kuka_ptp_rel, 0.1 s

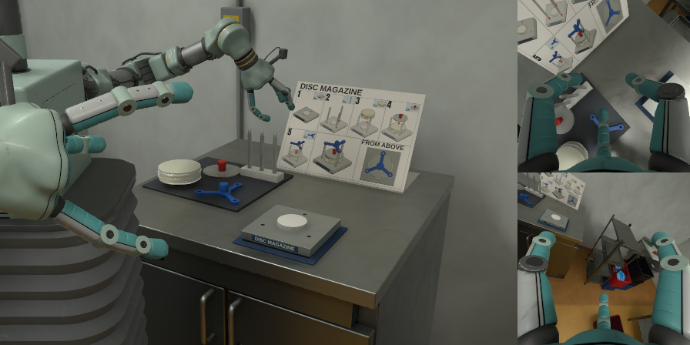R joints -1 65 68 116 -90 107 -138, 316 -419 1331, 68 68 -25, 71 -71 1, 142, tips 0 -82 147, 71 41 147, -71 41 147. L joints 53 79 -29 105 -147 105 -61, 500 551 1157, 55 20 -81, 63 -74 24, 72, tips 0 44 147, 38 -22 147, -38 -22 147. Torso joints 440. Base. Camera 420 -897 1496, 2 94 -34, 100 -2 1

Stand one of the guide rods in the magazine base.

L: PTP_REL {A1 1.77, A2 -1.02, A3 -1.88, A4 -3.22, A5 -2.17, A6 2.37, A7 -1.42}
